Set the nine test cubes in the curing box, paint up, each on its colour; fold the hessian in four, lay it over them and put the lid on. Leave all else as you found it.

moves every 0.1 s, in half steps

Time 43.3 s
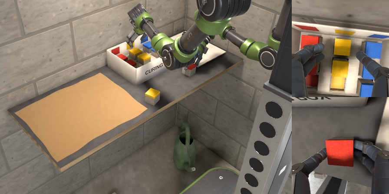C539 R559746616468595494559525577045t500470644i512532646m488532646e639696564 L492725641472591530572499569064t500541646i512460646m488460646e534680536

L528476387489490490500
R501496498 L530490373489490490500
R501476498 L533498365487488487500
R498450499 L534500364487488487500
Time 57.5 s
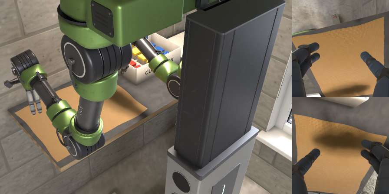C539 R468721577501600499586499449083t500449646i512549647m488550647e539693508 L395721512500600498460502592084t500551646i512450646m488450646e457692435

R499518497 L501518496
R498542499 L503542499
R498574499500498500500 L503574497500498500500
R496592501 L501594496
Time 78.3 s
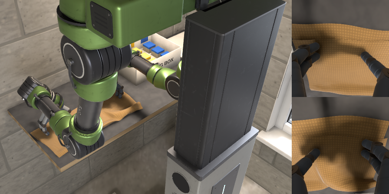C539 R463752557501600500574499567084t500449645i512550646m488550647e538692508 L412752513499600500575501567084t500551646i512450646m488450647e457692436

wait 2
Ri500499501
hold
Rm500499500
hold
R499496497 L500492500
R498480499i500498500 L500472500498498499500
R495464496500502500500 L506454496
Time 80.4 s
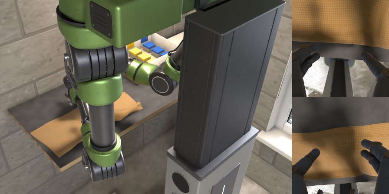C539 R435738541501600500574499567084t500449646i512550647m488550647e523688509 L458738508499600499574501567084t500551646i512450647m488450647e475696417

R483494488 L532498517
hold
hold
hold
R498508506498504499500 L496510507
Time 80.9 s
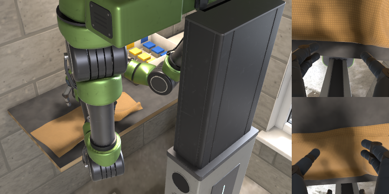C539 R433737540501600500574499567084t500449646i512550647m488550647e521687509 L460738510500600499574501567084t500551646i512450647m488450647e475696418

R494520511497510497500 L489522513502498501500
R490536516493514496500 L485538520
R488548517492514493500 L483546518499496502500
R491556514493512496500 L489552513
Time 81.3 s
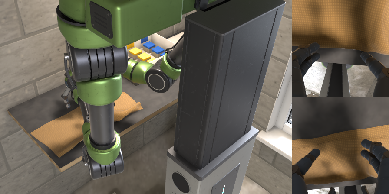C539 R432743542503600497579499562084t500449646i512550647m488550647e519685511 L458743513500600500573501568084t500551646i512450647m488450647e474696420

R493556508 L496550507
R499550502 L499546502
R500540500 L500538500502500501500
R503524499 L501524498
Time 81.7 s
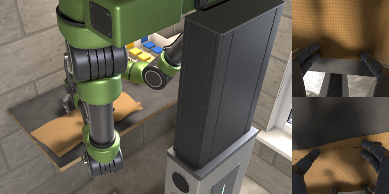C539 R431752543504600495581500559084t500449646i512550647m488550647e517684513 L457751514499600499573501569084t500551646i512450647m488450647e473696421

hold
R503508499500500500500
hold
Rm500501500
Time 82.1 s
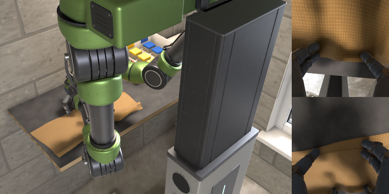C539 R431752543505600496581499559084t500449645i512550646m488550646e516683513 L457752514499600500573501569084t500551646i512450646m488450646e473696421

Rt500504500i500495500m500496500 Lt500496500i500505500m500504500
Rt500512500i500488500m500488500 Lt500495500m500505500
hold
Rt500512500i500499500m500488500 Lt500495500i500506500m500506500
Rt500512500m500488500 Lt500495500
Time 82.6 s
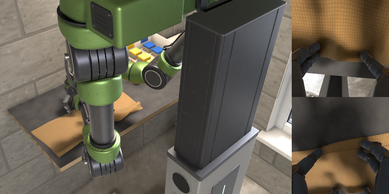C539 R431752543504600496581499559072t500456645i512548646m488541646e516683513 L457752514499600500573501569080t500549645i512452646m488451646e473696421

Rt500512500m500488500 Lt500494500i500506500m500506500
Rt500512500m500488500 Li500506500
Rt500512500m500488500 Lt500494501m500506501
Rt500512500m500501500 Li500506501
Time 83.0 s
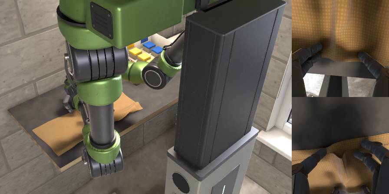C539 R430752543504600495581499559060t500464646i512549646m488534647e516683513 L457752514499600500572501569074t500546645i512456646m488454646e473696421

Rt500512500 Lt500494500m500506500
Rt500513500 Lt500495500i500505500m500505500
Rt500507498i500494500m500494499 Lt500495500m500505500
Rt500519494i500482500m500482497 Lt500495500i500505500m500505500
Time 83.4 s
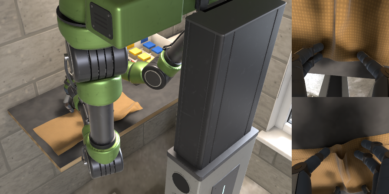C539 R430752542503600495581500559054t500470646i512549646m488535647e516684513 L457752514499600500572501569069t500543645i512459646m488456646e473696421

Rt500530487i500472497m500472493 Li500505500
Rt500530486i500470496m500472492 Lt500495500i500505500
Rt500521490i500469495m500479493 Lt500495500i500505500m500505500
Rt500512496i500474495m500486496 Lt500495500i500505500
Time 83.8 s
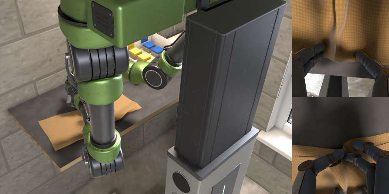C539 R431753544505600496581498559004t500499635i512529644m488511641e516684513 L457752514499600500573501569065t500541645i512462646m488457646e473696421

Rt500510497i500479495m500485495 Li500505500m500505500
Rt500509498i500488498m500484495 Lt500499500m500505500
Rt500505500i500492499m500486496 Lt500501500i500500501m500505500
Rt500501503i500496501m500490498
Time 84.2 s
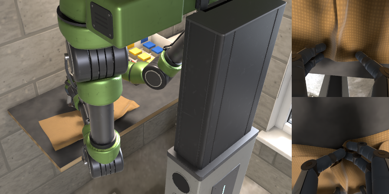C539 R431753543505600496581499559000t500501637i512520643m488512644e516684513 L457752514499600500573501569062t500540645i512463646m488459646e473696421

Rt500497504i500500501m500493499 Lt500487499i500509499m500509500
Rt500495504i500501501m500494499 Lt500474494i500519496m500519497
Rt500494505i500502501m500495499 Lt500464488i500528492m500527494
Rt500493505i500503501m500497499 Lt500469488i500526492m500528493
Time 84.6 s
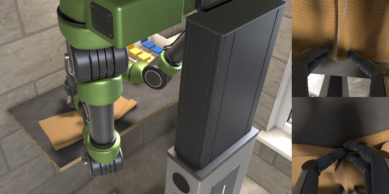C539 R431752543505600495581499559001t500499640i512521645m488512646e516684513 L457752514499600500573501569026t500518641i512479643m488471645e473696421

Rt500494504i500503501m500498500 Lt500479492i500520495m500525494
Lt500488497i500515497m500517496
Rt500497502i500504502 L503500499t500489497i500516496
Rm500499500 Lt500487495i500517494m500516495
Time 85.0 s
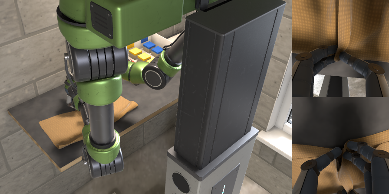C539 R431752543505600495581499559005t500493644i512521645m488511646e516684513 L457752514499600500573501569002t500506638i512488643m488486643e473696421

Rt500498501 Lt500485493i500518493m500516494
Li500519493m500517494
Lt500484492
Li500519492
Rt500498501 Li500519491m500518492
R502498501t500496502m500501501 Lt500483491i500520491
R502478501t500487502i500507501m500509501
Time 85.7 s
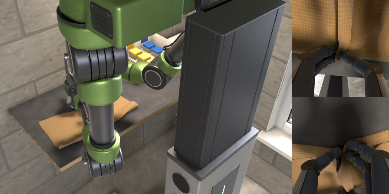C539 R431752543504600496581499559006t500493644i512522645m488511646e516684513 L457752514499600500573501569001t500506639i512489644m488487644e473696421

R505464497500498500500t500477502i500510501m500518501
R511454493500494500500t500477500i500509500m500520500 Lm500519492
R516462489500488500500i500506500
R522478486498486499500 Lt500483491
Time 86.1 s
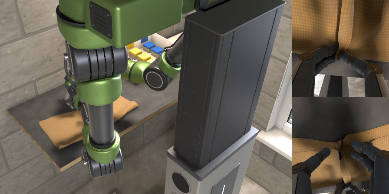C539 R432746542504600496579499561045t500469646i512532646m488530647e518685512 L457752514499600500573501569001t500506639i512489644m488487644e473696420

R522500486498486499500t500497500m500503500
R518520489498488499500
R513534492501492498500
R508542494501494498500
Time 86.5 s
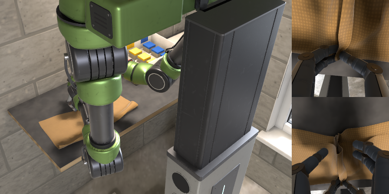C539 R435748540505600495574499567049t500466646i512533646m488533646e519686511 L457752514499600500573501569001t500506640i512489645m488487644e473696420

R505536497
R503522499
hold
hold
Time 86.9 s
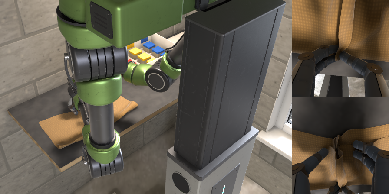C539 R435752540505600495573499568049t500467645i512533646m488533646e519685511 L457752514499600500573501569001t500506640i512489645m488487644e473696421

Rt500501500i500499500m500499500 Lt500482490i500521490
Rt500505500i500496500m500495500
hold
Ri500496500m500495500
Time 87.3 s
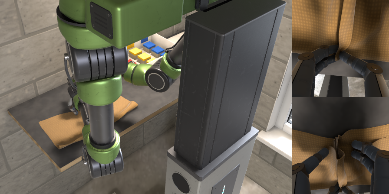C539 R435752540505600495573500568044t500468645i512530646m488529647e519685511 L457752514499600500573501569001t500506640i512489645m488487644e473696421

Rt500499500i500496500m500495500
Ri500496500m500495500
Ri500496500m500495500
R504506501i500496500m500495500
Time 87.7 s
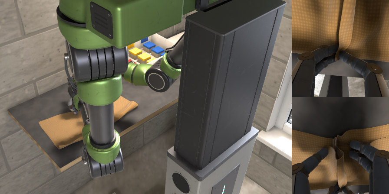C539 R435752540505600495573499568042t500467645i512527646m488524647e519685511 L457752514499600500573501569001t500506640i512489645m488487644e473696421

Ri500496500m500495500
Ri500496500m500495500
Ri500495500m500495500
Rt500500501m500495500
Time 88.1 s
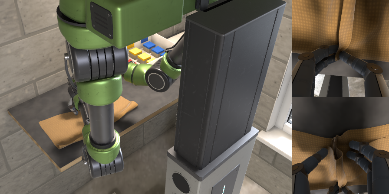C539 R435752540505600495573499568039t500466645i512526647m488519647e519685511 L457752514499600500573501569001t500506640i512489645m488487644e473696421

Ri500495500m500495500
Ri500499500m500494500
Ri500501500m500494500
Rm500494499
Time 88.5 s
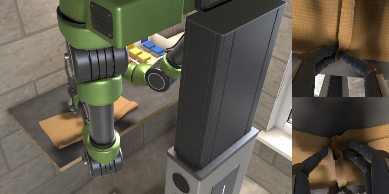C539 R435752540505600495573499568035t500466645i512524647m488514647e519685511 L457752514499600500573501569001t500506640i512489645m488487644e473696421

Rt500499500m500493499
Rm500494499
Rm500495500
Rm500495500
